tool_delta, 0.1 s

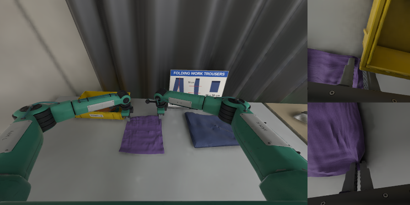R 47 614 516, 0 100 -1, -2 1 100, 7. L -186 614 497, 1 100 0, 0 0 100, 17. Base. Head 0 42. Camera 628, 0 67 74, 100 0 0

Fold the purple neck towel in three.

R500500501500500500498 L500497505501500500495 B500500500
